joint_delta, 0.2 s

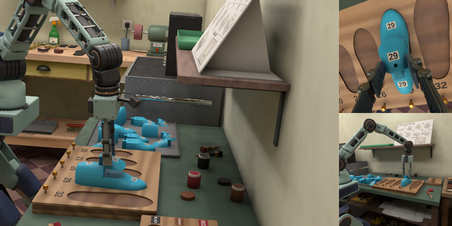R joints 43 38 -2 83 9 62 -49, 451 -365 125, 6 11 -99, -1 -99 -11, 45. Torso joints 291. Base. Camera 593 -1533 573, 2 97 -26, 100 0 8

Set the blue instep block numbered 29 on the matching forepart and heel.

R496497498506497490503492 B500500500
